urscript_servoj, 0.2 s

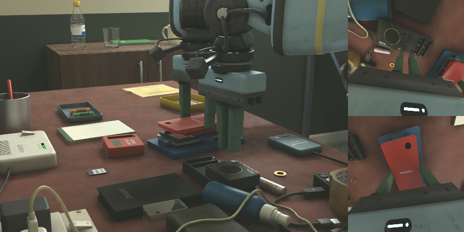R joints 117 5 -86 71 -97 91 -125, 564 20 58, 0 0 -100, 19 -98 0, 71. L joints 117 34 -84 84 84 -92 60, 594 204 63, 0 0 -100, 19 -98 0, 14. Torso joints 314. Camera 954 828 300, -37 -89 -26, -92 39 0
servoj([2.0383, 0.0802, -1.4974, 1.2414, -1.7003, 1.5954, -2.1748]) # right
rq_move(90) # right
servoj([2.0355, 0.5994, -1.4708, 1.4588, 1.4718, -1.6000, 1.0434]) # left
rq_move(223) # left
set_torso([0.314])

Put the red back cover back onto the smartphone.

rq_move(104) # right
servoj([2.0399, 0.6648, -1.4824, 1.5800, 1.4836, -1.5967, 1.1004]) # left
rq_move(188) # left
